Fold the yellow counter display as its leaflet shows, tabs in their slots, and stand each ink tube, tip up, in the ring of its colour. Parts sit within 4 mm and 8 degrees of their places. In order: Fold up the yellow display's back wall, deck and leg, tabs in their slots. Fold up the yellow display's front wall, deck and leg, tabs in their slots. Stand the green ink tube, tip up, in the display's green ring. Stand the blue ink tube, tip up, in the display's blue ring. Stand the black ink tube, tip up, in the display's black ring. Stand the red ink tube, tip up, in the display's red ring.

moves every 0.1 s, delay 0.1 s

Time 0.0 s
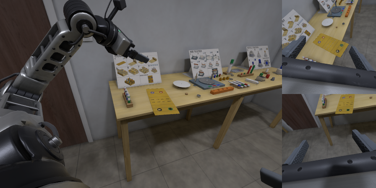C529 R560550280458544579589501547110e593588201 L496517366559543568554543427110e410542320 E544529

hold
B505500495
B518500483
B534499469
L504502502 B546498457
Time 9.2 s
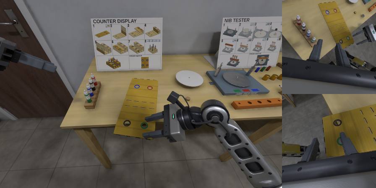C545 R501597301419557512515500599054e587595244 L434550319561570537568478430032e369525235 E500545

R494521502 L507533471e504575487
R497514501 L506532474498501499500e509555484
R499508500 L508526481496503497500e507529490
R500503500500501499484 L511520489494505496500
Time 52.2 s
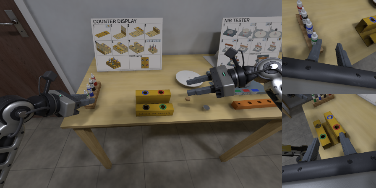C545 R542572331415549521524500597051e611571255 L444586330540557572588499452036e405594232 E500545

L484499502500490501500
hold
L499500500500499500500
hold
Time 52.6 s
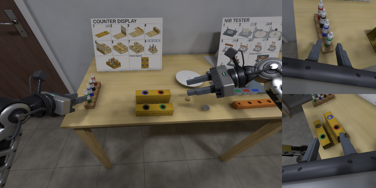C545 R542572331415549521524500597051e611571255 L437585331527557577595500467036e407595231 E500545

L501501502
L504509511
L507517520
L507516520
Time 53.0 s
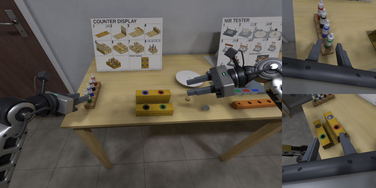C545 R542572331415549521525500597051e611571255 L438589335527558577595500468036e409596234 E500545

L506511514
L503505507
hold
L500500500
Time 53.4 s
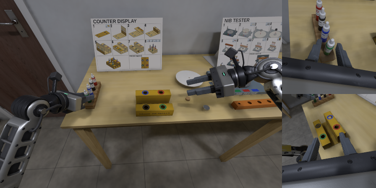C545 R542572331415549521525500597051e611571255 L440592339527557577595500468036e411596236 E500545

L500500500500500500464
hold
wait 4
L500499500
L500491500
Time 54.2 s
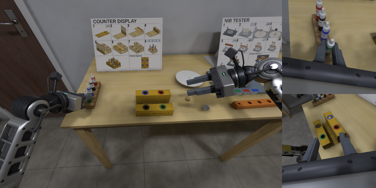C545 R542572331415549521525500597051e611571255 L440592339527558577595500468016e411596236 E500545

L501481500
L507474499
L515473497
L528478495500502500500
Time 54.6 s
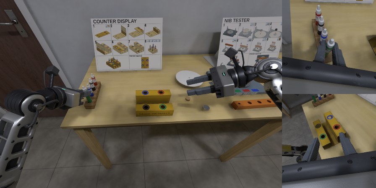C545 R542572331415549521525500597051e611571255 L442583339527557577595500468016e410595243 E500545

L539485493500505500500e516503518
L547493491500507500500e521505515
L550497490500507500500
L551499490500507500500
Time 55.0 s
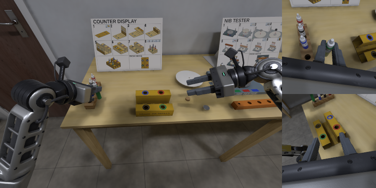C545 R542572331415549521524500597051e611571255 L460578335532558575592500461016e418597250 E500545

L552499490500508499500
L552499489500508499500
L551499489500508500500
L551500491500509500500e514496519
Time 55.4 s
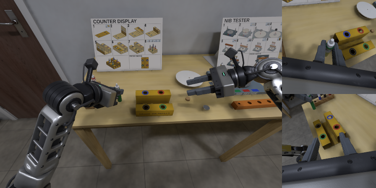C545 R542572331415549521525500597051e611571255 L480577331540557572588499452016e426598254 E500545

L551500493500509500500e505491525
L550501496500511500500e510491523
L549501498500512499500
L549501500500513499500
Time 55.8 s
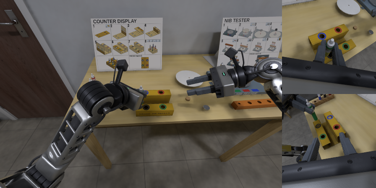C545 R542572331415549521525500597051e611571255 L505577328551557564579500438016e434595265 E500545

L547502500500513500500
L534507500500509500500
L519511500500506499500
L508508501
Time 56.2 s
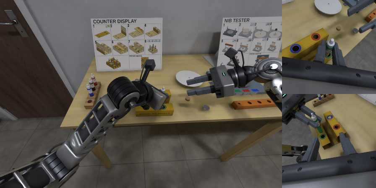C545 R542572331415549521525500597051e611571255 L522579328559558556569500427016e441593269 E500545

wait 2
L499500500
hold
L499502499
L499504498
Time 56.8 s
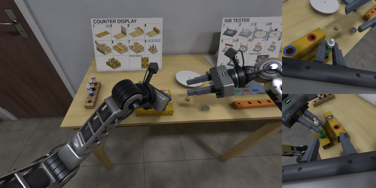C545 R542572331415549521525500597051e611571255 L524581329561557555567500426016e441593269 E500545

L499507498
L500508499
L500506500
hold
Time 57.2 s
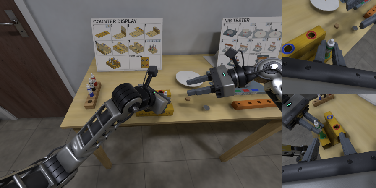C545 R542572331415549521524500597051e611571255 L524584328561557555567500426016e440594267 E500545

hold
hold
L500511500
L500520500
